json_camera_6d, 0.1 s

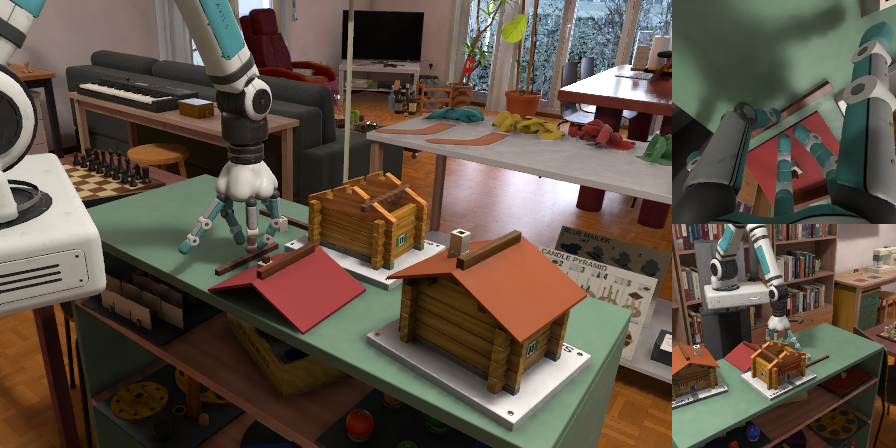R -155 30 1019, -3 92 39, 79 26 -55, 23, tips 0 -20 147, 108 -35 134, 11 15 147, -12 16 147, -111 -36 131. Base. Camera 470, 3 -92 -39
{"arm": {"position": [-0.155, 0.030, 1.019], "rotation": [0.612, -0.290, 0.736, 0.790, 0.261, -0.554], "gripper": 0.023, "thumb": [0.000, -0.020, 0.147], "index": [0.108, -0.035, 0.134], "middle": [0.011, 0.015, 0.147], "ring": [-0.012, 0.016, 0.147], "little": [-0.111, -0.036, 0.131]}, "base": [0.000, 0.000, 0.000]}

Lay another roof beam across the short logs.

{"arm": {"position": [-0.155, 0.031, 1.020], "rotation": [0.612, -0.294, 0.734, 0.791, 0.255, -0.557], "gripper": 0.023, "thumb": [0.000, -0.020, 0.147], "index": [0.112, -0.036, 0.129], "middle": [0.012, 0.015, 0.147], "ring": [-0.012, 0.016, 0.147], "little": [-0.114, -0.037, 0.128]}, "base": [0.000, 0.000, 0.000]}
